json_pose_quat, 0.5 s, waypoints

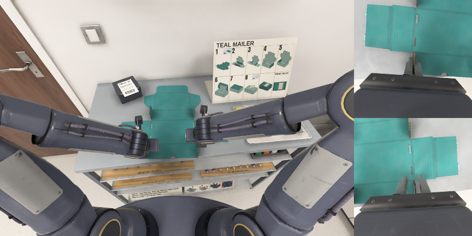R 398 -87 904, 42 1 -91, 3 -100 0, 30. L 360 122 893, 42 1 -91, 2 -100 0, 3. Base. Head 0 52. Camera 47 0 1493, 61 0 -79, 0 -100 0
{"right": {"position": [0.398, -0.087, 0.904], "rotation": [0.003, -0.976, -0.012, -0.217], "gripper": 0.030}, "left": {"position": [0.360, 0.122, 0.893], "rotation": [0.001, -0.976, -0.011, -0.216], "gripper": 0.003}, "base": [0.000, 0.000, 0.000], "head": [-0.001, 0.908]}

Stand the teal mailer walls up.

{"right": {"position": [0.398, -0.087, 0.905]}, "left": {"position": [0.366, 0.123, 0.896], "rotation": [0.002, -0.989, -0.012, -0.147], "gripper": 0.000}, "head": [-0.003, 0.908]}
